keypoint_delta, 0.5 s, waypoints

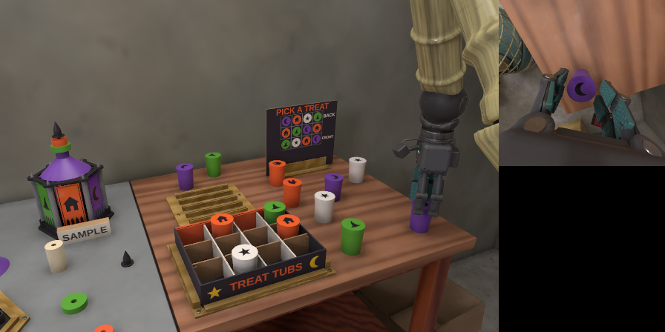R 389 429 768, 0 100 0, 26 0 97, 57. Base. Camera 1302, -1 40 92, 100 1 0

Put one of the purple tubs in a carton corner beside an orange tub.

R501500500503499515495499484 B500500500
